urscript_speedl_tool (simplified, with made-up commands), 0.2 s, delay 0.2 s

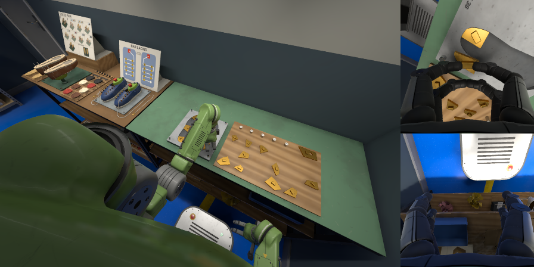R 239 851 -18, 0 100 0, -89 0 46, 126, tips 18 -74 147, 18 74 147, -18 74 147, -18 -74 147. L 53 662 389, 6 100 -2, -9 3 100, 14, tips 18 15 130, 18 -15 130, -18 -6 130, -18 6 130. Base. Head 27 54. Camera 1537, 0 81 58, 100 0 0

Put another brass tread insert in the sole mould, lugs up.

right: speedl(in_tool([0.000, 0.000, 0.000, 0.00, 0.00, 0.00]), a=5)
right: rq_move(0)
right: set_thumb([0.000, 0.000, 0.000])
right: set_index([0.000, 0.000, 0.000])
right: set_middle([0.000, 0.000, 0.000])
right: set_ring([0.000, 0.000, 0.000])
left: speedl(in_tool([0.007, 0.005, 0.033, -0.02, -0.02, 0.06]), a=5)
left: rq_move(255)
left: set_thumb([0.000, 0.000, 0.000])
left: set_index([0.000, 0.000, 0.000])
left: set_middle([0.000, 0.000, 0.000])
left: set_ring([0.000, 0.000, 0.000])
set_base([0.000, 0.000, 0.00])
set_head([0.00, 0.00])
